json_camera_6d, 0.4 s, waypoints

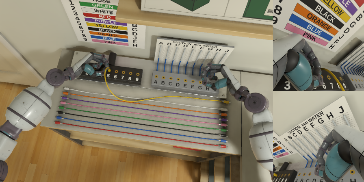R 289 -65 1047, -91 0 42, 16 -93 34, 0, tips 23 50 132, 29 66 135, 9 55 85. L -138 -113 1134, 92 25 30, -14 93 -34, 0, tips 24 -48 134, 28 -63 136, 9 -56 78. Base. Camera 1094, -1 -35 -94
{"right": {"position": [0.289, -0.065, 1.047], "rotation": [-0.393, -0.376, -0.839, 0.156, -0.927, 0.342], "gripper": 0.000, "thumb": [0.023, 0.050, 0.132], "index": [0.029, 0.066, 0.135], "middle": [0.009, 0.055, 0.085]}, "left": {"position": [-0.138, -0.113, 1.134], "rotation": [0.366, -0.272, -0.890, -0.144, 0.928, -0.343], "gripper": 0.000, "thumb": [0.024, -0.048, 0.134], "index": [0.028, -0.063, 0.136], "middle": [0.009, -0.056, 0.078]}, "base": [0.000, 0.000, 0.000]}

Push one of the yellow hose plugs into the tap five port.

{"right": {"position": [0.289, -0.066, 1.049], "rotation": [-0.392, -0.378, -0.839, 0.156, -0.926, 0.344], "gripper": 0.000, "thumb": [0.024, 0.051, 0.132], "index": [0.029, 0.066, 0.135], "middle": [0.009, 0.055, 0.084]}, "left": {"position": [-0.137, -0.108, 1.148], "rotation": [0.370, -0.275, -0.887, -0.145, 0.926, -0.348], "gripper": 0.001, "thumb": [0.028, -0.070, 0.120], "index": [0.033, -0.042, 0.120], "middle": [0.009, -0.056, 0.078]}, "base": [0.000, 0.000, 0.000]}
